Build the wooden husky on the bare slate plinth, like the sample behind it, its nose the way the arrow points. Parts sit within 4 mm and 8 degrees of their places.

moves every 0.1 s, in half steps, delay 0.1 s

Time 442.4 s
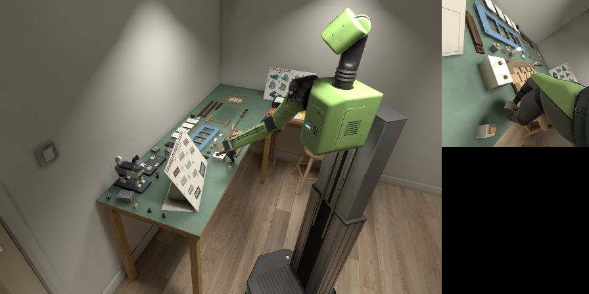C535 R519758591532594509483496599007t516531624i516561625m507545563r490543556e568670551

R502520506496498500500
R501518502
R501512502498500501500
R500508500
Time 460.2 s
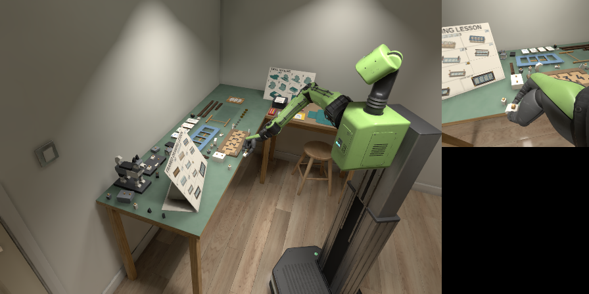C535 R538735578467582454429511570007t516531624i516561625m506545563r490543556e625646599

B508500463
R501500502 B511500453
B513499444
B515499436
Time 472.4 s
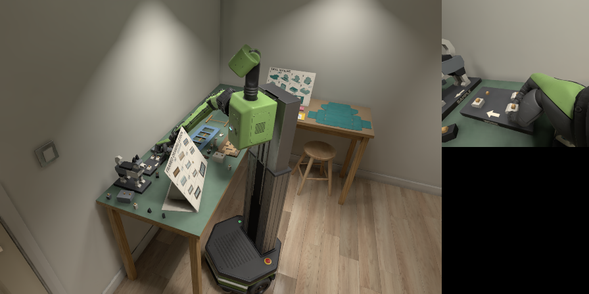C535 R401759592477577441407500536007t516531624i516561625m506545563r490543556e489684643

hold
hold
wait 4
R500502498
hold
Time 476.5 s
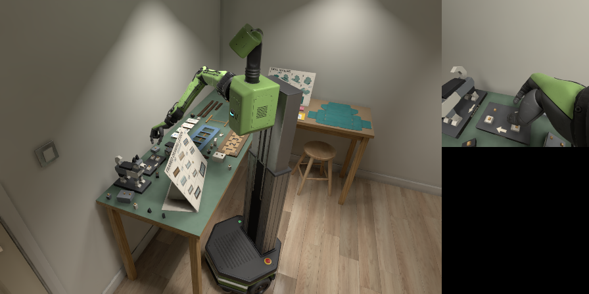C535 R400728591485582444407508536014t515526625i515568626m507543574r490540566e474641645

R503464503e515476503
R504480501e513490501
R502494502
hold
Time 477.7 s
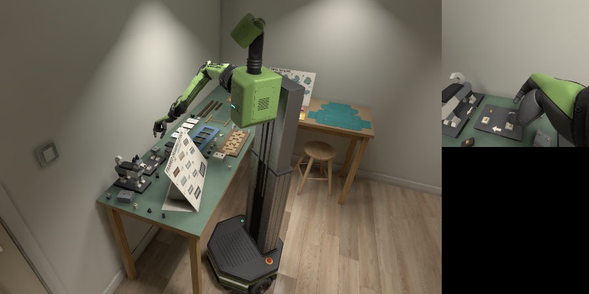C535 R407721600482582445409508541014t515526625i515568626m507543574r490540566e487635651

R508496504500502500500 B454503437
B457502441
B465502453
B476501469
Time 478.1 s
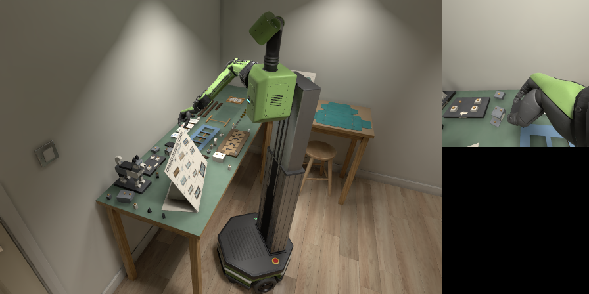C535 R443720636471581450419507559014t515526625i515568626m507543574r490540566e532635669

R494502497500500500500 B490500486
R493500495
R491502496
hold
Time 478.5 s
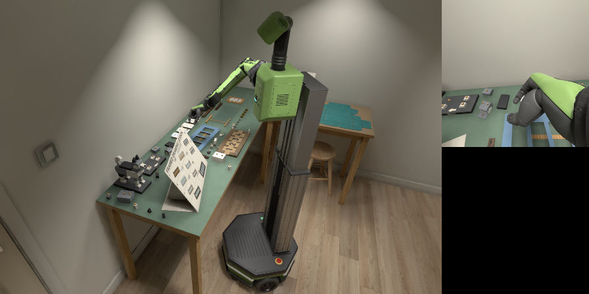C535 R451720641468581451422507562014t515526625i515568626m507543574r490540566e538635671

hold
hold
hold
hold
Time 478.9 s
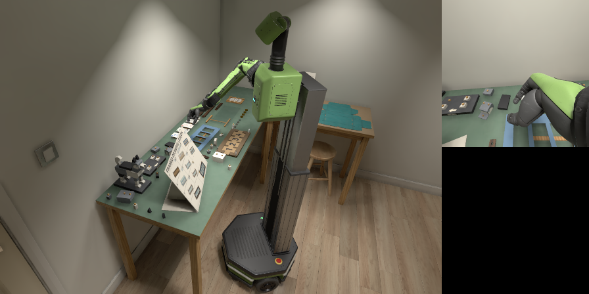C535 R450720641469581451422507562014t515526625i515568626m507543574r490540566e538635671

hold
hold
hold
R509502495508498498500t500497499i500503499
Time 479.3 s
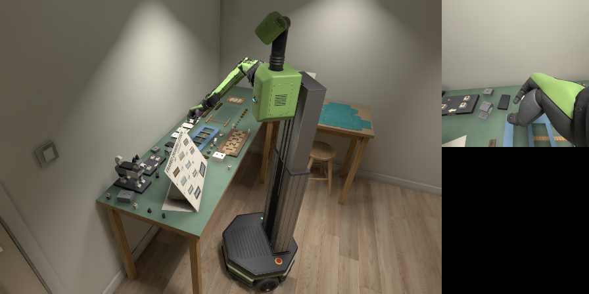C535 R450720641469581451422507562014t515526625i515568626m507543574r490540566e538635671

R516504488515494494500
R525504484522490490500i500502500
R533504481528488489500
R539504480530486488500
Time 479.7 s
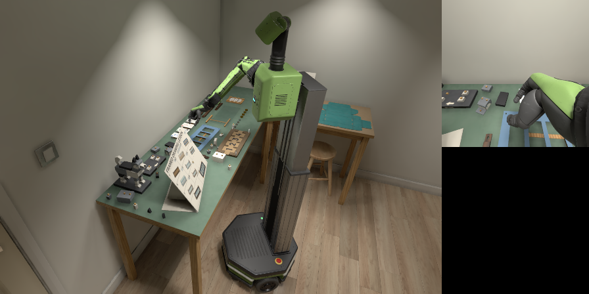C535 R453721639474587458420504559018t515524624i515570625m507543574r490540566e536632671

R540502482530486488500
R542500481530486488500
R543498483527486487500
R543496483527484487500
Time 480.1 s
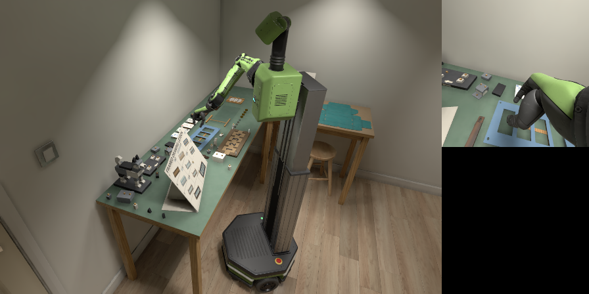C535 R462722636484596476414499551018t515523624i515570626m507543574r490540566e533628671

R546494483529484486500
R548492484527484487500
R549492486526484485500
R549488486526482485500
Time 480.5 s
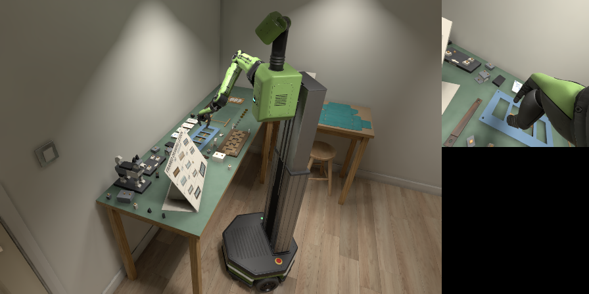C535 R472721633495600495409498541018t515523624i515570626m507543574r490540566e529624671

R548486487526482485500
R538488490519488489500
R527492494512492493500
R513498499507496496500
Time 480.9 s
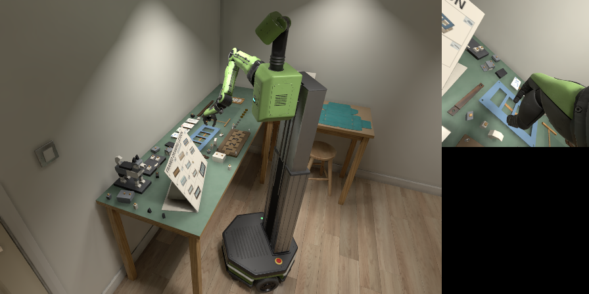C535 R483718632504599514404500529018t515523624i515570626m507543574r490540566e522620669

R507500501
hold
R499500498
hold
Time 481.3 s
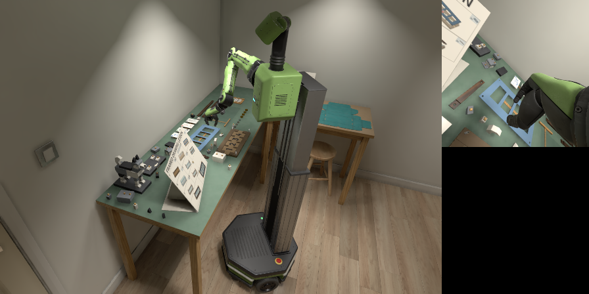C535 R484718632505599516404501528018t515523624i515570626m507543574r490540566e520619669

hold
R500502500
R500508500e505510502
R499522498e505524502
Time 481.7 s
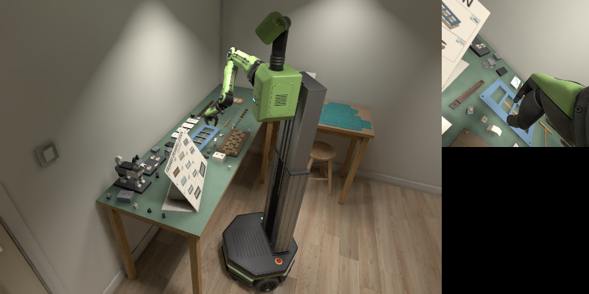C535 R484718632505599516404501528018t515523624i515570626m507543574r490540566e519618669

R501536497e503538501
R501548497e492540498
R500558500e474534491
R499558498e468532488
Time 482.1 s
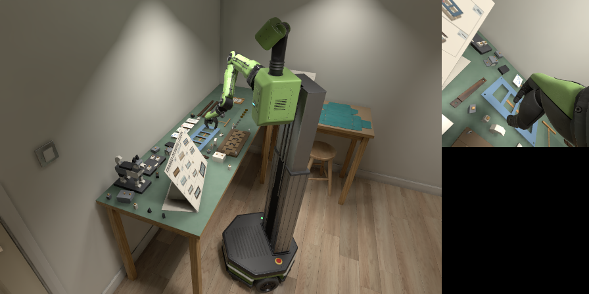C535 R484726632506599516404501528018t515523624i515570626m507543574r490540566e518627668

R501554497e480538493
R501550497e495544498
R502548499e505548502
R501548497e508548502
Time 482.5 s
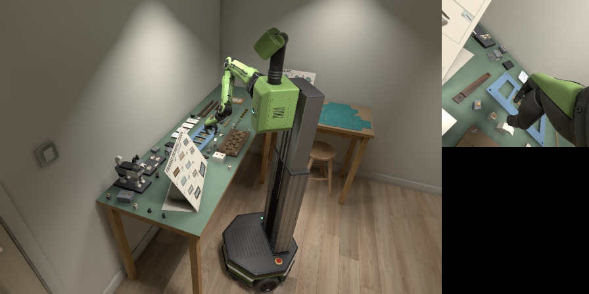C535 R484736632507599515404502528018t515523624i515570626m507543574r490540566e515634667

R501548497e504546503
R501544497e517552506
R501532497e534556511
R501516497e526534509
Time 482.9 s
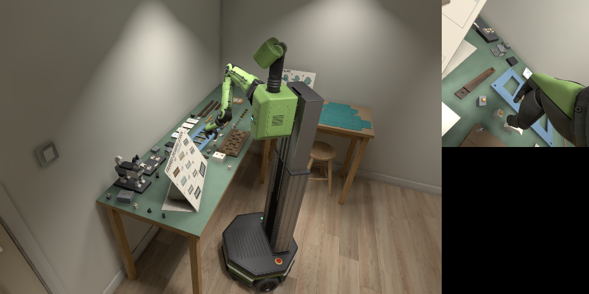C535 R484746632506599516404502528018t515523624i515570626m507543574r490540566e517644668

Re508510502
hold
hold
hold
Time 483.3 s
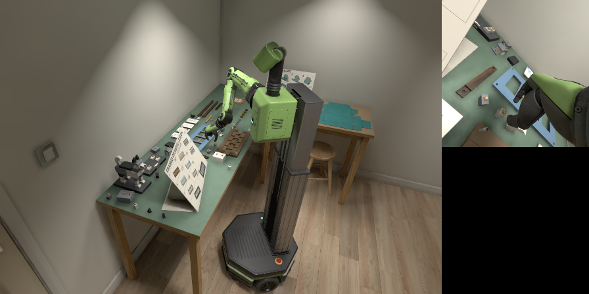C535 R484748632505599516404501528018t515523624i515570626m507543574r490540566e520649669

R502506508501500502500e574538518
R504514507499498503500e644592520
R504520500497498504500e650614505
R500522496e608598487
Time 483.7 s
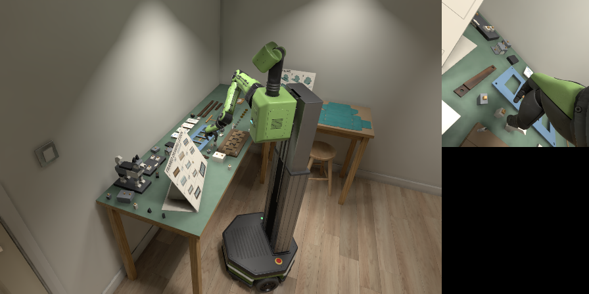C535 R484749633505599516404500528018t515523624i515570626m507543574r490540566e534657671

R494524494e575584478
R493538495
R495550498501500497500
R499540498501500497500
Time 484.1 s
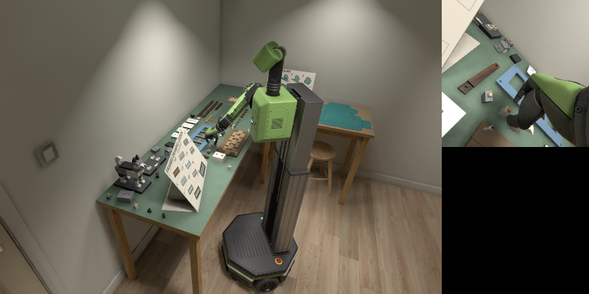C535 R484755632504599516404499528018t515523624i515570626m507543574r490540566e554677667

R499520498
hold
hold
hold
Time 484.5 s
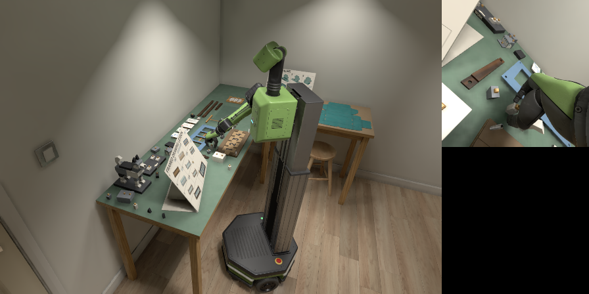C535 R484761632505599516404501527018t515523624i515570626m507543574r490540566e560687661

hold
Rt500504501i500495500
Ri500494500
Rt500505500i500494499
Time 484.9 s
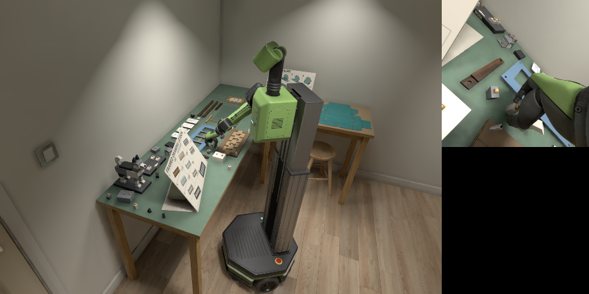C535 R484761632505599516404500527016t515525624i515568626m507543574r490540566e560687661

Rt500506500i500494500
Rt500506500i500494500
hold
Rt500505500i501494500
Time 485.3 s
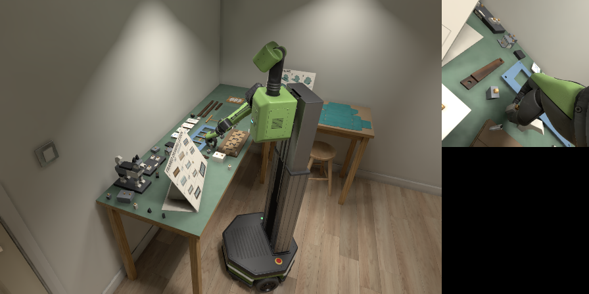C535 R484761632505599516404500527007t515531625i515562626m507543574r490540566e560687661

Rt500503499i500496499
Rt501507497i501492497m500500499r500500499
Rt501511496i502489496m500500497r500500497
Rt501513496i502489496
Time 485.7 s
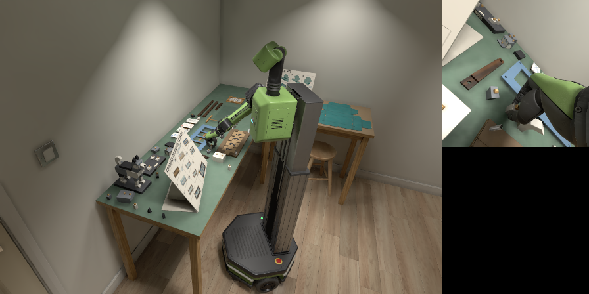C535 R484761632505599516404500527004t515532625i516559626m507543574r490540566e560687662

R502498499m500500497r500500497
R502494499m500500497r500500497
R500486500m500500497
R500480500503500501500m500500497r500500497
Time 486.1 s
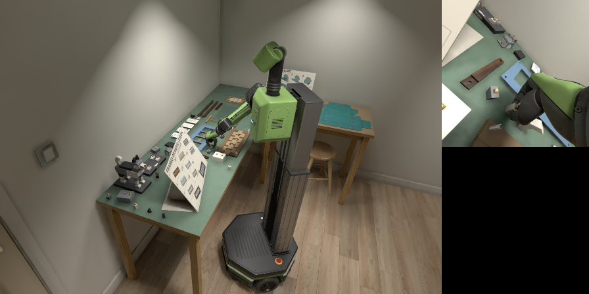C535 R484760632505599516404500527003t515533624i516559625m507544570r490541562e560686662

R503474501
R504468500501500502500m500500497r500501497
R503464501
R501466502498498501500
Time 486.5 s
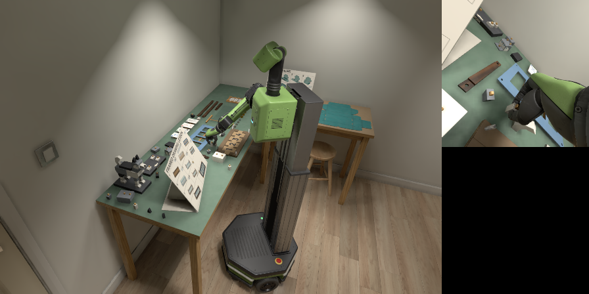C535 R484754632504598517404499527003t515533624i516559625m507544566r490541558e551674668

R498466501499498498500m500500497r500501498e371372527
R498476497e376394508
R500490496e430446498
Rt502512496m500501499r500501500e478484498
